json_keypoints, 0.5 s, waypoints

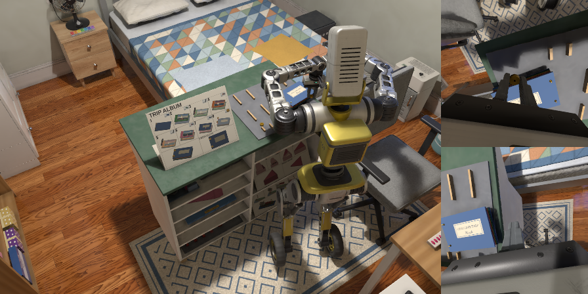R 631 -177 934, 21 28 -94, 49 -86 -15, 0. L 446 -63 925, 0 0 -100, 11 99 0, 21. Base. Camera -1004 633 2245, 66 -8 -75, -16 -99 -3
{"right": {"points": [606.3, -210.7, 1046.0, 626.6, -168.5, 935.1, 636.4, -185.6, 932.1]}, "left": {"points": [446.0, -62.6, 1044.7, 448.7, -42.4, 924.7, 444.0, -83.1, 924.7]}, "base": [0.0, 0.0, 0.000]}

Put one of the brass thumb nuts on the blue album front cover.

{"right": {"points": [606.1, -210.7, 1046.6, 626.3, -168.4, 935.6, 636.1, -185.6, 932.7]}, "left": {"points": [446.2, -41.8, 1041.1, 437.6, -27.5, 921.1, 456.2, -56.0, 921.2]}}
